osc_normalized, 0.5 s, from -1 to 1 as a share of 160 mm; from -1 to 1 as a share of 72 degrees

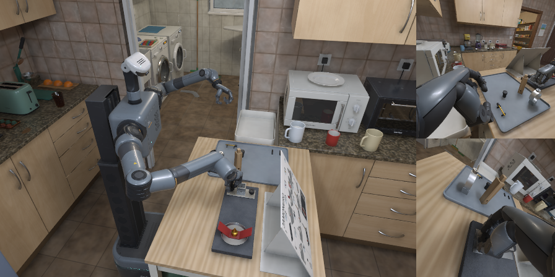R 540 -194 56, -1 0 -100, 40 92 0, 24, tips 17 26 124, 25 65 124, 6 67 125, -13 41 66. L 464 324 222, -1 -66 -75, -98 17 -13, 12, tips 17 -26 108, 26 -66 109, 6 -44 74, -13 -40 66. Base. Camera 551 -1178 1005, -10 82 -56, 99 12 0

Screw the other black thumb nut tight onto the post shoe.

[0.000, 0.000, 0.000, 0.001, 0.001, 0.097, 0.36, -0.001, -0.010, 0.002, 0.001, 0.018, -0.001, 0.000, 0.022, -0.003, 0.000, 0.000, 0.000, 0.000, 0.000, 0.000, 0.000, 0.000, 0.000, 0.74, 0.000, 0.000, 0.000, 0.000, 0.000, 0.000, 0.000, 0.000, 0.000, 0.000, 0.000, 0.000, 0.000, 0.000, 0.000]
